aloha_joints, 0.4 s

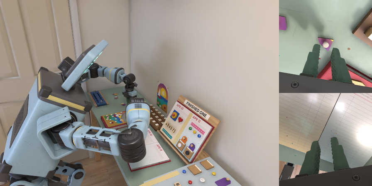R joints 137 55 -97 123 -81 89 -144, 438 -236 82, 1 0 -100, 51 -86 0, 21. L joints 133 35 -101 90 -83 85 -107, 573 192 50, 0 0 -100, 34 -94 0, 21. Torso joints 307. Base. Camera 63 -1037 769, 39 82 -42, 90 -43 1
[2.316, 0.613, -1.755, 1.564, -1.440, 1.484, -1.863, 0.19, 2.394, 0.962, -1.689, 2.141, -1.418, 1.559, -2.510, 0.19, 0.307, 0.000, 0.000, 0.000]

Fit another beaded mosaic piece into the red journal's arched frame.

[2.279, 0.610, -1.766, 1.563, -1.470, 1.451, -1.859, 0.19, 2.394, 0.962, -1.689, 2.141, -1.418, 1.559, -2.511, 0.19, 0.307, 0.000, 0.000, 0.000]
